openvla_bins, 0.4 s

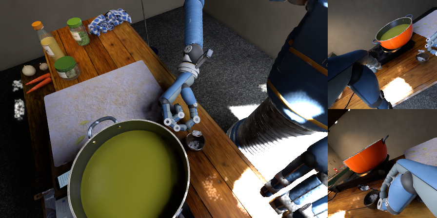R 82 76 682, 33 94 -8, -93 30 -20, 0, tips 29 62 176, 34 85 178, 11 72 105, -18 68 93. L 320 151 432, 6 57 82, 87 -44 24, 154, tips 27 17 196, 37 -167 198, 7 -168 200, -22 -169 194. Camera 649, -6 -57 -82

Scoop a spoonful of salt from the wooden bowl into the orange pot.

122 116 131 174 98 145 0 128 128 128 129 128 127 128 127 129 128 127 129 128 129 128 128 128 128 255 128 128 128 128 128 128 128 128 128 128 128 128
